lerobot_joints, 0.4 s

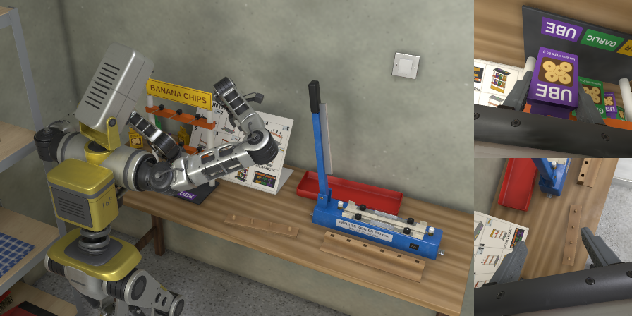R joints 138 60 -113 114 -90 109 106, 406 -352 351, 24 -44 -87, -88 -48 0, 79. L joints 93 4 -104 109 -123 85 -71, 406 -59 129, 54 -2 -84, 3 100 -1, 55. Torso joints 368. Base. Camera -1051 -997 1294, 75 37 -54, 44 -90 0
{"right_j1.pos": 138.2, "right_j2.pos": 60.1, "right_j3.pos": -113.3, "right_j4.pos": 114.2, "right_j5.pos": -90.5, "right_j6.pos": 108.7, "right_j7.pos": 105.9, "right_grip.pos": 72, "left_j1.pos": 93.2, "left_j2.pos": 3.6, "left_j3.pos": -103.7, "left_j4.pos": 109.0, "left_j5.pos": -123.3, "left_j6.pos": 85.0, "left_j7.pos": -71.2, "left_grip.pos": 50, "t1.pos": 368.4, "forward.pos": 0.0, "left.pos": 0.0, "turn_left.pos": 0.0}

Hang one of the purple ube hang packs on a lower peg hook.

{"right_j1.pos": 138.3, "right_j2.pos": 60.1, "right_j3.pos": -113.3, "right_j4.pos": 114.2, "right_j5.pos": -90.5, "right_j6.pos": 108.7, "right_j7.pos": 105.9, "right_grip.pos": 72, "left_j1.pos": 93.0, "left_j2.pos": 3.5, "left_j3.pos": -104.4, "left_j4.pos": 104.3, "left_j5.pos": -123.5, "left_j6.pos": 82.6, "left_j7.pos": -75.0, "left_grip.pos": 48, "t1.pos": 368.4, "forward.pos": -0.2, "left.pos": 0.0, "turn_left.pos": 0.0}
